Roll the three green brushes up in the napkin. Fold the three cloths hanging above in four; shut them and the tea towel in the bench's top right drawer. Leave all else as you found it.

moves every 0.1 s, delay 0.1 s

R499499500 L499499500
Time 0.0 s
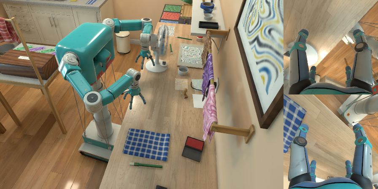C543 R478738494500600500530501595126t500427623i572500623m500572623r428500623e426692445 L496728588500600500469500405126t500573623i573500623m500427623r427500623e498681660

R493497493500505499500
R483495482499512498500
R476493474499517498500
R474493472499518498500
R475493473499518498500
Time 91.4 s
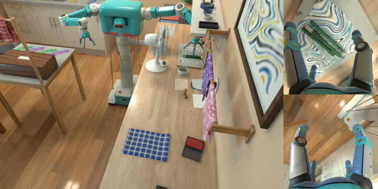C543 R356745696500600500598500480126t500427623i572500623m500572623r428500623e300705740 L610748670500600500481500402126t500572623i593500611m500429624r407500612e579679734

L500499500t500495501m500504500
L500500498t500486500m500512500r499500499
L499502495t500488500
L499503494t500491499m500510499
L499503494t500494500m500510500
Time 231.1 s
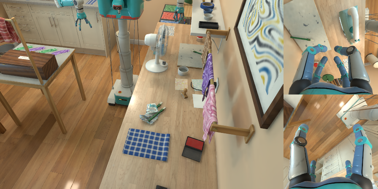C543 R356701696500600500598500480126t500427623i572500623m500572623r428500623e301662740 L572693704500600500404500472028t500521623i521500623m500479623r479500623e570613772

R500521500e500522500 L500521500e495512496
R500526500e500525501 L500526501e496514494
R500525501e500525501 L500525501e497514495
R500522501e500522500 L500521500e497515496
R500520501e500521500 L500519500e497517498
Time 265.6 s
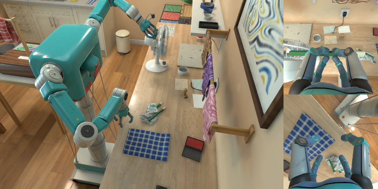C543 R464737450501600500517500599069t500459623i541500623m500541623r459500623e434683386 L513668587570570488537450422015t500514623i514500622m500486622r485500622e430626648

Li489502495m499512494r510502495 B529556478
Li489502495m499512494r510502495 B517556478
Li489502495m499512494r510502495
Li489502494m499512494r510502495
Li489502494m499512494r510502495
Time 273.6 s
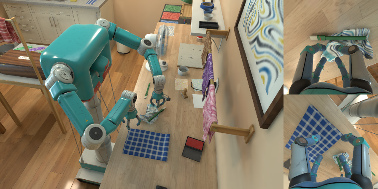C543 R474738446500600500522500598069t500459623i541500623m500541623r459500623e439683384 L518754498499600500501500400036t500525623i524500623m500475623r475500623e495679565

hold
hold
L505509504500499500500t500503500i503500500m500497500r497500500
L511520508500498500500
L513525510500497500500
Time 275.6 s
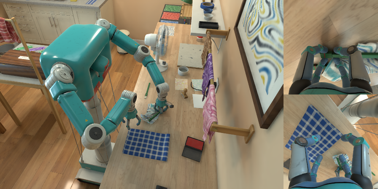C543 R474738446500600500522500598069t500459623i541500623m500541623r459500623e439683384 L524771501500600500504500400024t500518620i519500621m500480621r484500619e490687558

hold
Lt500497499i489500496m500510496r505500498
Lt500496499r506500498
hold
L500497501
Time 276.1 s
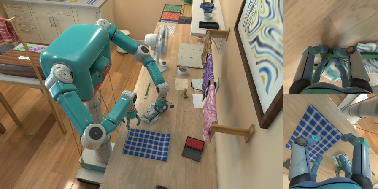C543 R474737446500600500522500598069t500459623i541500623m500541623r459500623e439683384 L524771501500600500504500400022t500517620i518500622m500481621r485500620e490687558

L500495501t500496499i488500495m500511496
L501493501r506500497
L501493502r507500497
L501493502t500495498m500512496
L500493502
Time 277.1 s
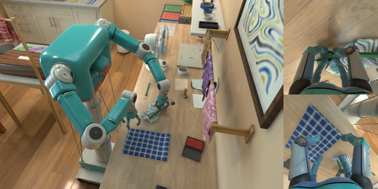C543 R474737446500600500522500598069t500459623i541500623m500541623r459500623e439683384 L526766503500600500504500400021t500516621i519500622m500481622r485500621e493684561

L501490503
L501493502
hold
hold
hold
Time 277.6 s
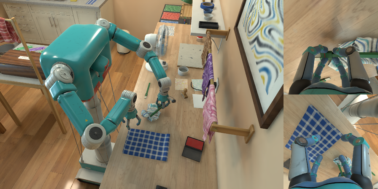C543 R474737446500600500522500598069t500459623i541500623m500541623r459500623e439683384 L527762504500600500504500400021t500516621i519500622m500481622r485500621e494682564

hold
hold
L498499500
hold
hold
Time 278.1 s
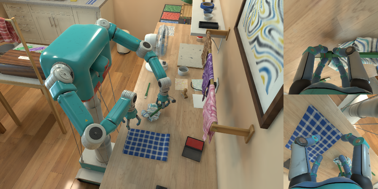C543 R474737446500600500522500598069t500459623i541500623m500541623r459500623e439683384 L527762504500600500504500400021t500516621i519500622m500481622r485500621e494682564

hold
hold
R505501513500493500500
R511503526500485500500
R515504533500481500500
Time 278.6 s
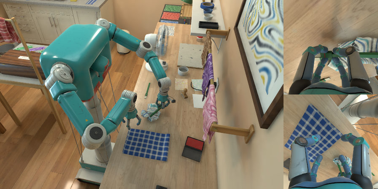C543 R475738448500600500518500598069t500459623i541500623m500541623r459500623e441683385 L526762504500600500504500400021t500516621i519500622m500481622r485500621e494682564

R515504532500482500500
R514504531500482500500
R513504530500482499500
R513505530500482499500
R512506528500482500500
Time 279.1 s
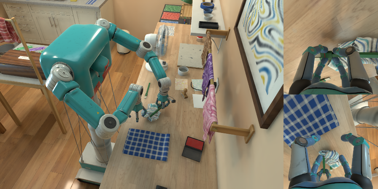C543 R483741465500600500484500599069t500459623i541500623m500541623r459500623e453684400 L526762504500600500504500400021t500516621i519500622m500481622r485500621e494682564

R510508525500484500500
R508510522500487499500
R508511521500489499500
R507511519500489500500
R507512518500488500500
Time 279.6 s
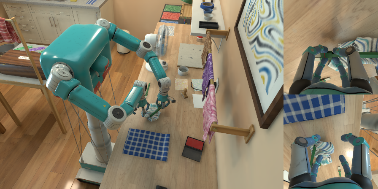C543 R489746478500600499458500591069t500459623i541500623m500541623r459500623e459685413 L527762504500600500504500400021t500516621i519500622m500481622r485500621e494682564

R506511517500489499500
R503506511501493499500
hold
R499499500500500500500
hold
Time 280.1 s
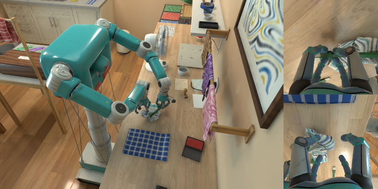C543 R492751484500600500444500583069t500459623i541500623m500541623r459500623e461686421 L527762504500600500504500400021t500516621i519500622m500481622r485500621e494682564

hold
hold
hold
hold
hold
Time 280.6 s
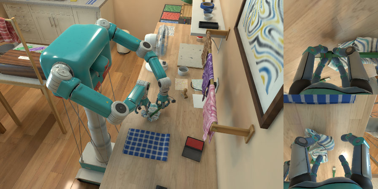C543 R492751484500600500445500583069t500459623i541500623m500541623r459500623e461686421 L527762504500600500504500400021t500516621i519500622m500481622r485500621e494682564

R500507500t500503500i496500500m500496500r504500500
R501515500t500507499i490500499m500490499r510500499
R501518501t500503500i496500500m500496500r504500500
R502518501t500499500i502500500m500502500r498500500
R502518500m500505501r495500501
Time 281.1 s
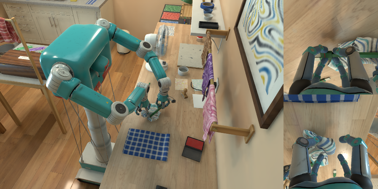C543 R493757484500600500445500583058t500463623i535500622m500535622r465500622e460688422 L527762504500600500504500400021t500516621i519500622m500481622r485500621e494682564

R501517500
R500510500
hold
hold
Rt500504501i496500501m500496500r504500500
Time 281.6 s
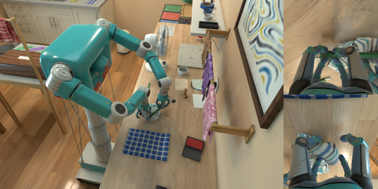C543 R494764484500600500445500583065t500461623i539500623m500540623r460500623e459691425 L527762504500600500504500400021t500516621i519500622m500481622r485500621e494682564

Rm500495500r505500500
Rt500505500i495500500m500495500r505500500
Rt500506500i495500500m500494500r506500500
Rt500506500i495500500m500494500r506500500
Rt500506500i495500500m500494500r506500500
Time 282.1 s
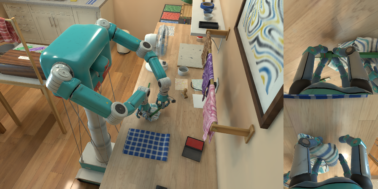C543 R494764484500600500445500583054t500466623i534500623m500534623r466500623e459691425 L527762504500600500504500400021t500516621i519500622m500481622r485500621e494682564

Rt500506500i495500500m500494500r506500500
Rt500506500i495500500m500494500r506500500
Rt500506500i495500500m500494500r506500500
Rt500506500i495500500m500494500r506500500
Rt500506500i495500500m500494500r506500500
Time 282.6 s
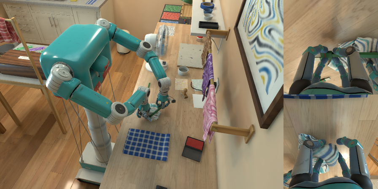C543 R494764484500600500445500583036t500476624i527500623m500526624r474500624e459691425 L527762504500600500504500400021t500516621i519500622m500481622r485500621e494682564

Rt500506500i495500500m500494500r506500500
Rt500506500i495500500m500494500r506500500
Rt500506500i494500500m500494500r506500500
Rt500506500i494500500m500494500r506500500
Rt500506499i494500499m500494499r506500499
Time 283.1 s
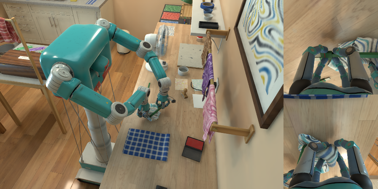C543 R494764484500600500445500583018t500485624i520500623m500517624r483500624e459691425 L527762504500600500504500400021t500516621i519500622m500481622r485500621e494682564

Rt500506499i494500499m500493499r507500499
Rt500506500i495500500m500494500r506500500
Ri495500500m500495500r505500500
Rt500506499i495500500m500494499r506500499
Rt500508499i495500500m500494500r508500499
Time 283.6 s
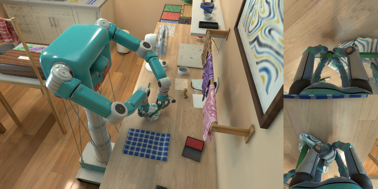C543 R494764484500600500445500583004t500492625i513500623m500509624r489500625e459691425 L527762504500600500504500400021t500516621i519500622m500481622r485500621e494682564

Rt500503499i494500500m500493501r509500500
Rt500503498i493500499m500491501r511500500
Ri491500499m500490499r506500497
Ri489500500m500493497r505500495
Rt500510495i488500493m500486492r516500492
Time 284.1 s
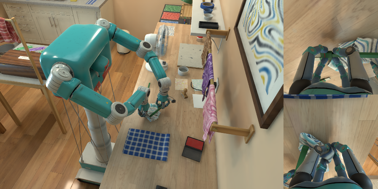C543 R494764484500600500445500583003t500491626i511500626m500508628r490500629e459691425 L527762504500600500504500400021t500516621i519500622m500481622r485500621e494682564

Rt500515492i482500487m500480488r522500489
Rt500518490i478500482m500475484r527500486
Ri478500484
hold
Ri478500486m500477486
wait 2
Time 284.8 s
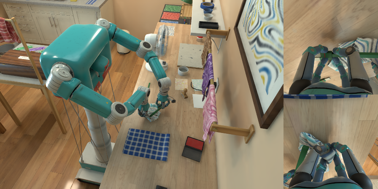C543 R494764484500600500445500583001t500491625i510500626m500505627r492500627e459691425 L527762504500600500504500400021t500516621i519500622m500481622r485500621e494682564

R499497496
R498495491
R498494488
R498494488
R499494488
R499494489
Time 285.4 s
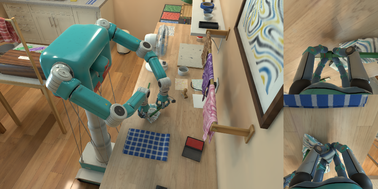C543 R493762480500600500445500583001t500491625i510500626m500505627r492500627e458690420 L527762504500600500504500400021t500516621i519500622m500481622r485500621e494682564

R500495488
R502496488
R503497487
R503497488
R503498488
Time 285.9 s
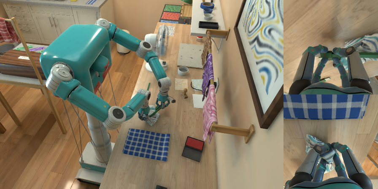C543 R494760473500600500445500583001t500491625i510500626m500505627r492500627e457689414 L527762504500600500504500400021t500516621i519500622m500481622r485500621e494682564

R502498488
R498498490
R495498492
R493498494
R493499494
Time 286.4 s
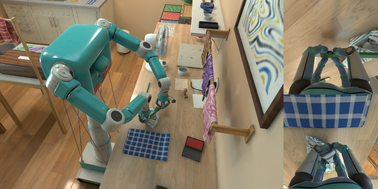C543 R494760468500600500445500583001t500491625i510500626m500505627r492500627e456688410 L527763504500600500504500400021t500516621i519500622m500481622r485500621e494682564

R493499494
R493499494
R493499493
R494499494
R496498497
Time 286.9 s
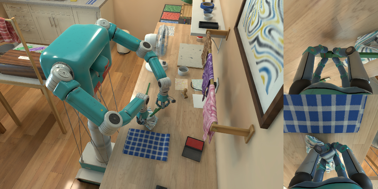C543 R491760464500600500445500583001t500491625i510500626m500505627r492500627e454688406 L527762504500600500504500400021t500516621i519500622m500481622r485500621e494682564

hold
hold
hold
L498496516500495500500
L498493532500491500500
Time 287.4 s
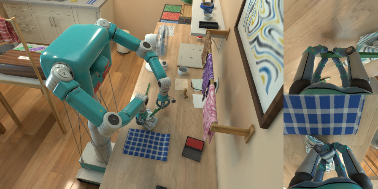C543 R490760463500600500445500583001t500491625i510500626m500505627r492500627e453688405 L526762504500600500504500400021t500516621i519500622m500481622r485500621e494682564

L498491541500489500500
L498491539500489500500
L497493537500488500500
L496495537500488500500
L494498538500489500500
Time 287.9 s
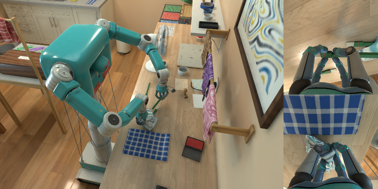C543 R490760463500600500445500583001t500491625i510500626m500505627r492500627e453688405 L526759525500600500525500403021t500516621i518500622m500481622r485500621e495680584

L493501537500490500500
L491504535501491500500
L490505534501491501500
L490506534500490501500t500496498i488500495m500512494
L490506534500490500500
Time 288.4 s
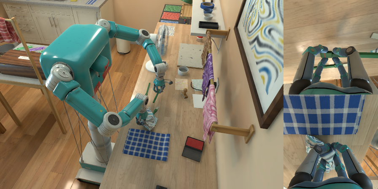C543 R490760463500600500445500583001t500491625i510500626m500505627r492500627e453688405 L522761544500600500543500410021t500516621i518500622m500481622r485500621e491679602

L490506535500490500500
L491506532500491500500
L494507520500494500500
L497508507
L499509501
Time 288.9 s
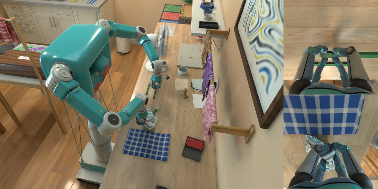C543 R490760464500600500445500583001t500491625i510500626m500505627r492500627e453688405 L518765558500600500556500417021t500516621i519500622m500481622r486500620e485679614

L500510500
L499510500
L499509500t500497499i491500496m500509496r505500498
R499499500 Lt500499500i497500499m500503499r502500500
Lt500501500i501500500m500499500r499500500
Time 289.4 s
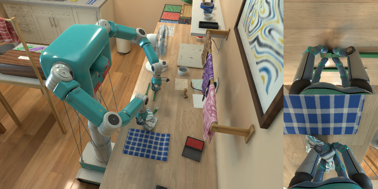C543 R490760463500600500445500583001t500491625i510500626m500505627r492500627e453688405 L518771558499600500556500417022t500516621i519500622m500481622r485500621e484682613

Lt500502500i502500500m500498500r498500500
Lt500503500i503500500m500497500r497500500
L499499500t500504500i504500500m500496500r496500500
Lt500506501i505500500m500495500r493500501
Lt500506501r493500501
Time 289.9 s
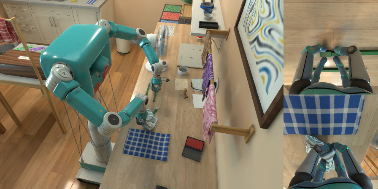C543 R490760463500600500445500583001t500491625i510500626m500505627r492500627e453688405 L518771558500600500555500417031t500521622i523500623m500477622r481500621e484682613

Lr494500501
Lr496500501
Lt500501501m500500501
Lm500500501
Lt500501500
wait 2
L499488500t500501500i501500500m500499500r498500500
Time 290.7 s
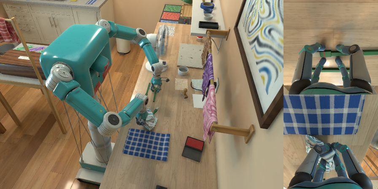C543 R490760463500600500445500583001t500491625i510500626m500505627r492500627e453688405 L518771558500600500555500417040t500527623i526500623m500474623r474500623e484682613

L499478498m500498500
L500476489500502499500m500499500
L500481478500505500500
L500483472500506500500
L499484472500505500500
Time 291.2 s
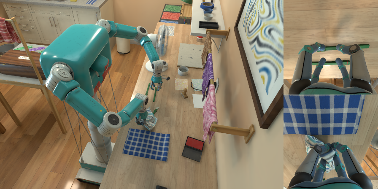C543 R490760463500600500445500583001t500491625i510500626m500505627r492500627e453688405 L518762552500600500551500414041t500527623i527500623m500472623r472500623e486679612

L499485472500505500500
L498487471500506500500
L498490469500507500500
L497493467500508500500
L497497466500509500500
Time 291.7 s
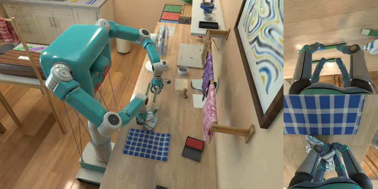C543 R490760463500600500445500583001t500491625i510500626m500505627r492500627e453688405 L518756536500600500542500409041t500527623i527500623m500472623r472500623e492678601

L497498468500509500500
L498498480500506500500
hold
hold
hold
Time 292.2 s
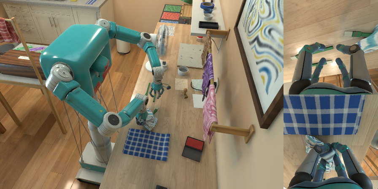C543 R490760463500600500445500583001t500491625i510500626m500505627r492500627e453688405 L517755525500600500532500405041t500527623i527500623m500472623r472500623e494679591

hold
L498499485500503500500
L497499471500507500500
L496498464500510500500
L496498467500509500500
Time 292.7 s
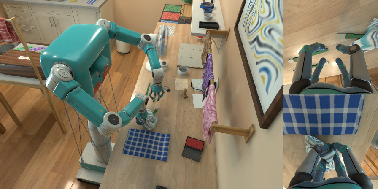C543 R490760463500600500445500583001t500491625i510500626m500505627r492500627e453688405 L516755517500600500525500403041t500527623i527500623m500472623r472500623e495680585

L497499480500505500500
hold
hold
hold
hold
